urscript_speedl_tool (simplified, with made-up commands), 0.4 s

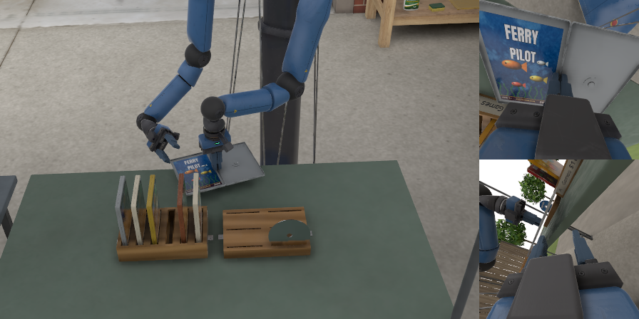R -271 1299 1662, 50 0 -87, -53 79 -31, 52. L -104 1242 1521, 0 100 0, 94 0 34, 5. Base. Camera 1303, -1 63 78, 100 2 0

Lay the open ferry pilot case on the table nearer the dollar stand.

right: speedl(in_tool([0.000, 0.000, 0.000, 0.00, 0.00, 0.00]), a=5)
right: rq_move(114)
left: speedl(in_tool([0.055, -0.075, 0.063, -0.01, 0.01, 0.68]), a=5)
left: rq_move(255)
set_base([0.000, 0.000, 0.000])
